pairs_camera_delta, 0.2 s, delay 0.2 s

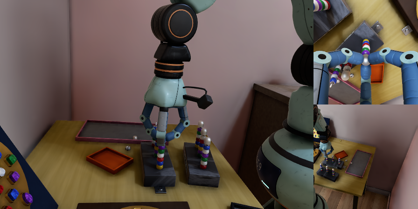R 12 83 520, -8 95 30, -92 5 -40, 9, tips 0 -12 132, 11 6 132, -11 6 133. Base. Camera 1150, 9 -95 -29

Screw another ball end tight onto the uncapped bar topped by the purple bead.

rotation rx=-4.5 ry=+49.1 rz=+14.9 grip=-9 thumb thumb_x=+0 thumb_y=+8 thumb_z=-5 index index_x=-10 index_y=-6 index_z=-8 middle middle_x=+11 middle_y=-6 middle_z=-8 | base forward=+0 left=+0 turn_left=+0.0
